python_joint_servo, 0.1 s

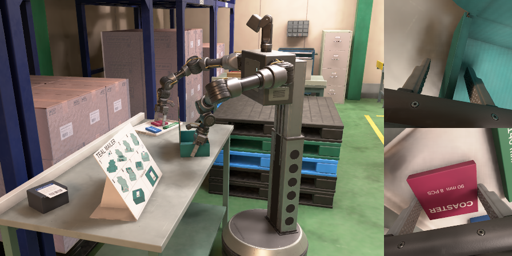R joints 85 48 -124 58 -43 17 -96, 604 -529 876, 19 9 -98, -44 90 0, 89. L joints 84 17 -119 107 -57 -38 -12, 512 118 878, 40 -6 -91, -14 -99 0, 56. Torso joints 826. Base. Camera 915 1908 1589, -21 -93 -30, -97 22 -1
right.servo_j([1.486, 0.835, -2.159, 1.016, -0.750, 0.303, -1.679])
right.gripper.move(0.089)
left.servo_j([1.461, 0.291, -2.071, 1.866, -0.996, -0.662, -0.213])
left.gripper.move(0.056)
torso.move(0.826)
base.move(0.000, 0.000, 0.000)

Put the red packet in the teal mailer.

right.servo_j([1.540, 0.859, -2.159, 1.066, -0.794, 0.292, -1.676])
right.gripper.move(0.087)
left.servo_j([1.461, 0.291, -2.071, 1.864, -0.995, -0.662, -0.215])
